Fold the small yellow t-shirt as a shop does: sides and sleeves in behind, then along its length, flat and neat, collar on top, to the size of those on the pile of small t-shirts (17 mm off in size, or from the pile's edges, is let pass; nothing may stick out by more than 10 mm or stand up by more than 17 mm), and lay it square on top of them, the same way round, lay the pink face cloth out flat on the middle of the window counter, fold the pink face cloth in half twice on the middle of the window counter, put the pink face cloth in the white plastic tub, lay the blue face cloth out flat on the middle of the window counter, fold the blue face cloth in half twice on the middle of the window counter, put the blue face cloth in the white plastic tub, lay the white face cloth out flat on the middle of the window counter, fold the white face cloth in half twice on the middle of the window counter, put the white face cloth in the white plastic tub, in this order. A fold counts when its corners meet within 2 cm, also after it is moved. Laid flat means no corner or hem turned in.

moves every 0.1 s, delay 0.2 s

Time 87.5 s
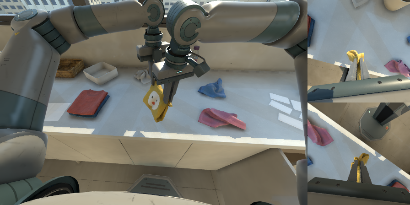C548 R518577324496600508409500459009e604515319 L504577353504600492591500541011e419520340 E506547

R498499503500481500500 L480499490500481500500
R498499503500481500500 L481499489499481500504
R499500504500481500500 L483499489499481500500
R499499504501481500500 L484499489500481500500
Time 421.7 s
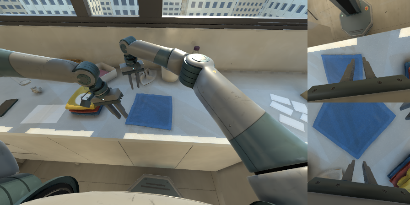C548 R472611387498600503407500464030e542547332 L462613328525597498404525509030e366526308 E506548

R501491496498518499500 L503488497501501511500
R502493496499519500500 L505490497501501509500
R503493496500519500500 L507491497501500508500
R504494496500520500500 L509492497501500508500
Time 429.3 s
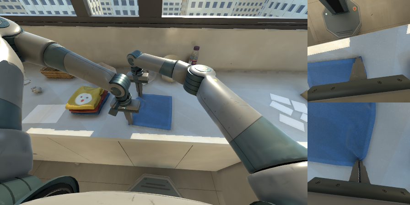C548 R479627384500600500401500513003e548558333 L471627328500600500401500513000e395521331 E506548

L501483499
R501501499500501500505 L501483499
L501485499
L501490499
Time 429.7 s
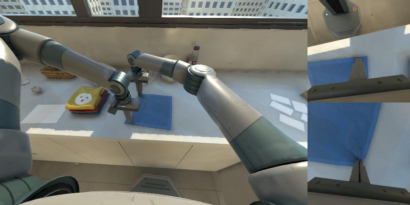C548 R480627384500600500401500513003e548558333 L471624328500600500401500513000e395519330 E506548

R501502499500500500505
hold
hold
hold
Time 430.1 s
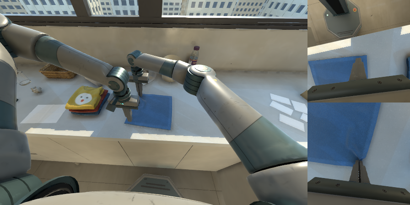C548 R479627384500600500401500513003e548558333 L471620328500600500401500513000e394517329 E506548

hold
hold
hold
L500500500
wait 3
L498500500500500500514
L496500502500500500536
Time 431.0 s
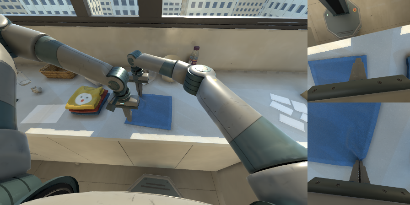C548 R480627384500600500401500513003e548558333 L470620328500600500401500513000e394517329 E506548

L495502503e495501498
L495504503500500500504
L497507502
L498510500
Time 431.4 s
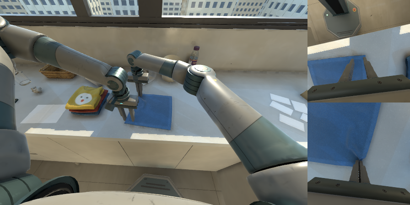C548 R480627384500600500401500513003e548558333 L469621329500600500401500513040e392518328 E506548

L500512499
L500512499
L501510499
L501508500
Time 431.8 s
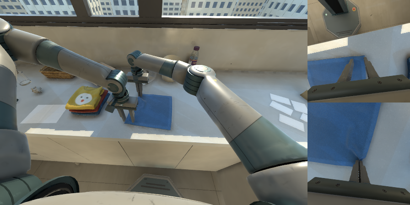C548 R479627384500600500401500513003e548558333 L468625330500600500401500513040e392520329 E506548

L501506500
L501504499
hold
hold
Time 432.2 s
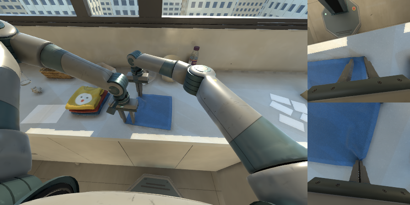C548 R479627384500600500401500513003e548558333 L468627330500600500401500513040e392522330 E506548

L502502499500500500496
L503502499
L504501499500500500496
L504501499500500500496
L505502498500500500496
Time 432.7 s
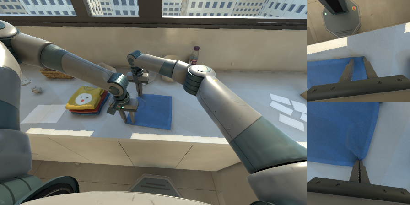C548 R480627384500600500401500513003e548558333 L469627330500600500401500513036e393522330 E506548

L505502498500500500496
L505501498500500500496
L505501498500500500496
L505501499500500500496
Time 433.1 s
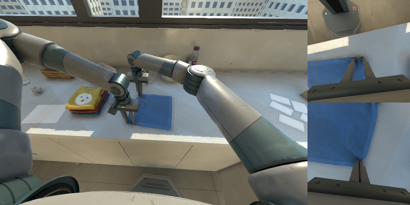C548 R480627384500600500401500513003e548558333 L470627330500600500401500513028e394522331 E506548

L505502499500500500496
L505502499500500500496
L505501498500500500496
L505501498500500500496
